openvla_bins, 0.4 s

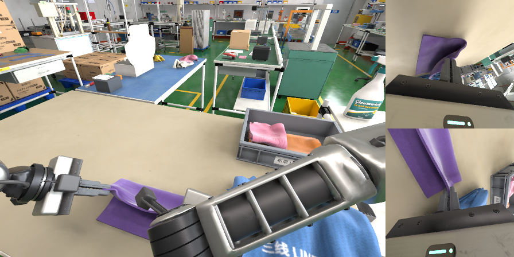R 8 197 385, 10 36 93, 31 -90 32, 3. L -220 152 438, 58 35 73, -3 -89 45, 3. Base. Head 20 34. Camera 446, 0 -82 -57

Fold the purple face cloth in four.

124 141 127 125 143 106 0 124 144 127 132 127 124 0 128 128 128 128 128
